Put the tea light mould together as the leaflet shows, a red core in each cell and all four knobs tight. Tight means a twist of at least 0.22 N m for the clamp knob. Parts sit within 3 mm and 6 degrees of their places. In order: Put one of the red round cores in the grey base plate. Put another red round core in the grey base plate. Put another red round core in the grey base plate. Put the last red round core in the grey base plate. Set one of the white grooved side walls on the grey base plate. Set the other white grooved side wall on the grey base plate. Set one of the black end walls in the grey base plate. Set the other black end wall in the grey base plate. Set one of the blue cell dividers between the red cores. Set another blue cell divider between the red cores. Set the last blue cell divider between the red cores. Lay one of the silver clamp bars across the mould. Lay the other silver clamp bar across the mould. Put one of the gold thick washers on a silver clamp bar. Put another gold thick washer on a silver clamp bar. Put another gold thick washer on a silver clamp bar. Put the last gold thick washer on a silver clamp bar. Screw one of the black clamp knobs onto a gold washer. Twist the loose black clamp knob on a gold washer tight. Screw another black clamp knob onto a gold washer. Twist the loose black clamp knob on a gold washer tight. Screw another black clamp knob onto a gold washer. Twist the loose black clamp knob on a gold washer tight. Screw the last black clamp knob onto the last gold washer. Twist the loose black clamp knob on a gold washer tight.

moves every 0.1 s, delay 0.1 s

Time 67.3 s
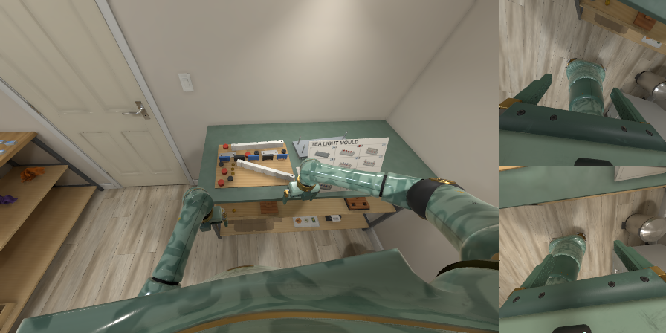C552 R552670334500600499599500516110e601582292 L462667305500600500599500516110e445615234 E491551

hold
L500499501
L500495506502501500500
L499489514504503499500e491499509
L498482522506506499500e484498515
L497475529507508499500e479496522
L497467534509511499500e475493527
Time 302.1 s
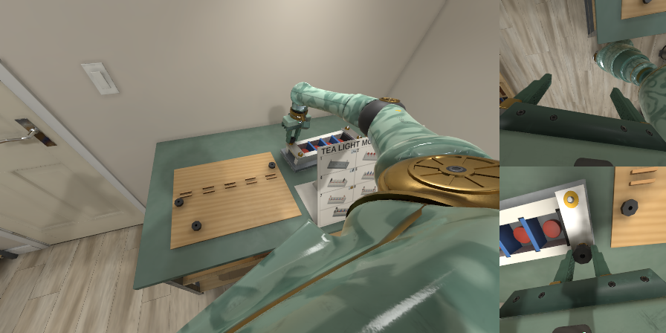C549 R548628400501600499404501472030e578556337 L396571246500600500599500487110e375531178 E463549

R500500499500553500500e501494500
R499500499500554500500
R499500499500554500500
R499500499500554500500
R499500499500554500500
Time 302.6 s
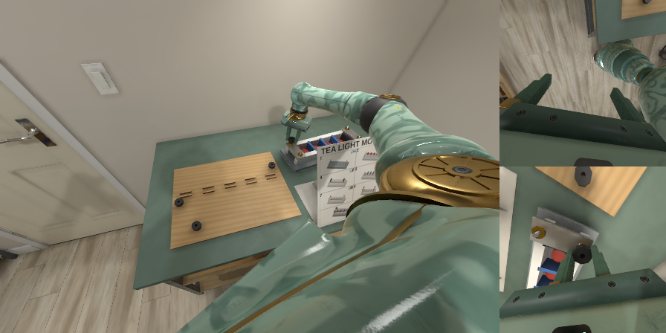C549 R548628400501600500423501564030e578555337 L396571246500600500599500487110e375531178 E463549

R498500499500554500500
R498500500500554500500
R498500500500553500500
R498500500500553500500e499495501
R498500500500554501500
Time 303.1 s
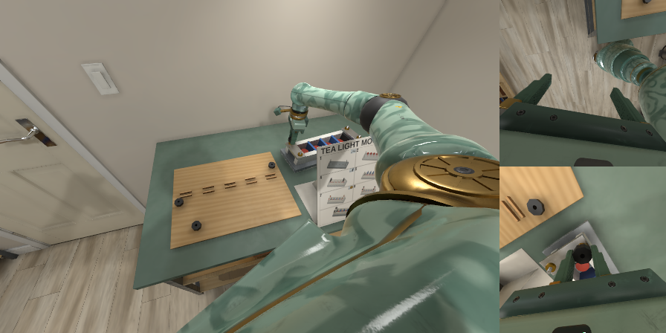C549 R549629400501600500510500600030e578554337 L396571246500600500599500487110e375531178 E463549

R498499501500554501500
R498499501500554500500
R498499501500554500500
R498499501500554501500
R498499502500554500500
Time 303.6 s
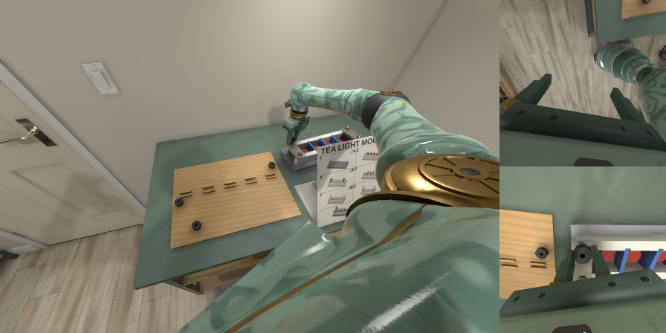C549 R548628400501600499588499547030e578553338 L396571246500600500599500487110e375531178 E463549

R499499502500554500500
R499499502501554501500e500494501
R499499502501554500500
R499499502500554500500
R499499502501554500500
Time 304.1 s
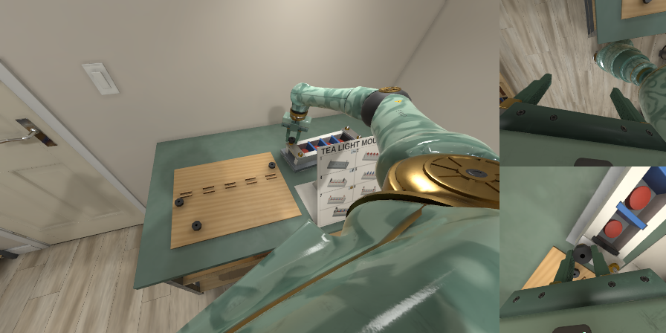C549 R548629400501600499588499453030e578551338 L396571246500600500599500487110e375531178 E463549

R500499502501554500500
R500499501500554500500
R500499501500554500500
R500499501500554500500
R500499501500542500500e499495500
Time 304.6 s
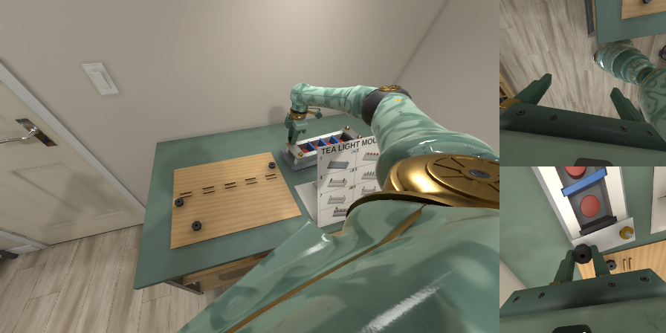C549 R548629400501600499510499400030e577550338 L396571246500600500599500487110e375531178 E463549

R500499500500521500500
hold
hold
hold
R500499500500500500511
hold
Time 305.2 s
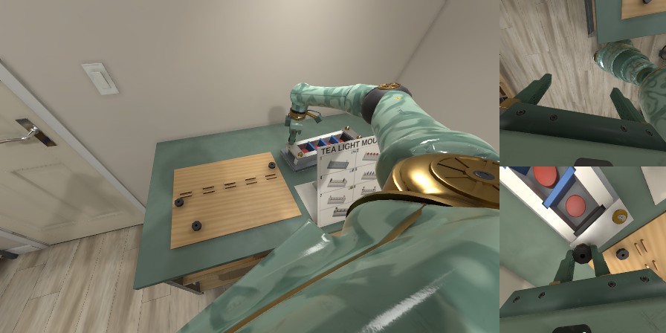C549 R548629400501600499481500402030e577549338 L396571246500600500599500487110e375531178 E463549

hold
hold
R501500500500488500500
R501500500500468500500
R500499499500453500500
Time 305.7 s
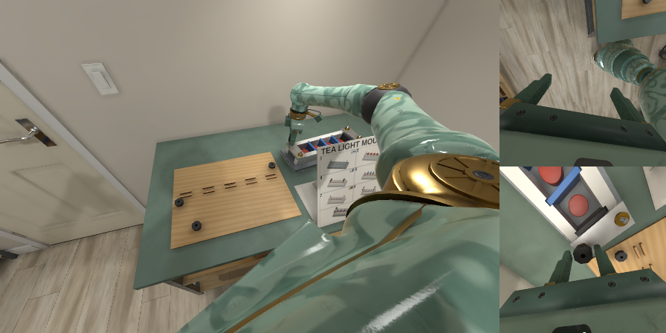C549 R548629400501600499494500400041e577549338 L396571246500600500599500487110e375531178 E463549

R500499499500447500500
R500500500501446500500
R500500500501447500500
R500499500500447500500
R501499500500447500500e499500502
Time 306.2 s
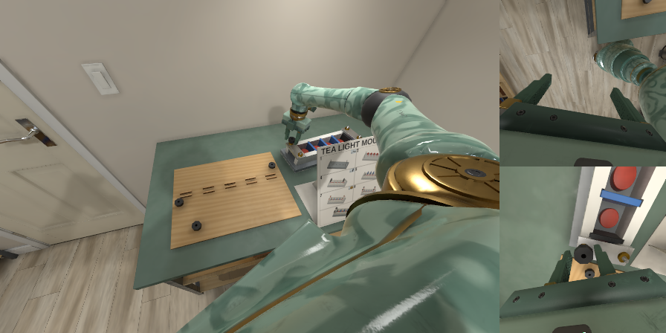C549 R548629400501600500578500438041e578551338 L396571246500600500599500487110e375531178 E463549

R500500499500447500500
R500500499500447500500
R500500499500446500500
R500499500500446500500
R501500500500447499500
